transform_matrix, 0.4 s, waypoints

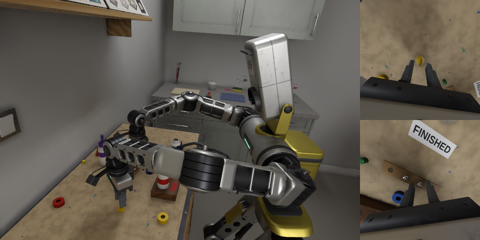R 548 -105 918, 0 0 -100, 53 -85 0, 28. L 549 157 940, 0 -1 -100, 61 -80 0, 30. Base. Camera 362 685 1481, 1 -91 -40, -100 -4 6
right matrix: 0.847 0.531 -0.001 0.548 0.531 -0.847 -0.004 -0.105 -0.003 0.003 -1.000 0.918; gripper: 0.028
left matrix: 0.796 0.606 -0.001 0.549 0.606 -0.796 -0.005 0.157 -0.004 0.004 -1.000 0.940; gripper: 0.030
base: 0.000 0.000 0.000

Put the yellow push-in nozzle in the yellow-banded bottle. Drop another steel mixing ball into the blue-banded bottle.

right matrix: 0.847 0.531 -0.001 0.548 0.531 -0.847 -0.005 -0.104 -0.004 0.004 -1.000 0.907; gripper: 0.009
left matrix: 0.796 0.606 0.000 0.549 0.606 -0.796 -0.005 0.157 -0.003 0.004 -1.000 0.916; gripper: 0.009
